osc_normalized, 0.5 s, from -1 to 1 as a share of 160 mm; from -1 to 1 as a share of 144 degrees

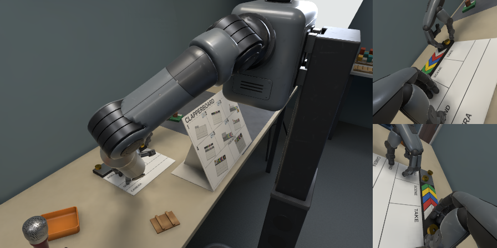R 531 -23 37, -1 0 -100, 62 78 -1, 34, tips 17 21 123, 26 72 124, 6 72 125, -13 40 66. L 458 170 20, 0 0 -100, -85 53 0, 37, tips 17 -20 124, 26 -74 125, 6 -73 124, -13 -40 66. Base. Camera -114 779 711, 41 -77 -49, -87 -49 4

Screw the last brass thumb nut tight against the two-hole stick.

[-0.005, -0.026, -0.012, 0.001, -0.002, 0.352, 0.30, 0.000, 0.000, 0.000, 0.000, 0.000, 0.000, 0.000, 0.000, 0.000, 0.000, 0.000, 0.000, 0.000, 0.000, 0.000, 0.000, 0.000, 0.000, 0.18, 0.000, 0.000, 0.000, 0.000, 0.000, 0.000, 0.000, 0.000, 0.000, 0.000, 0.000, 0.000, 0.000, 0.000, 0.000]
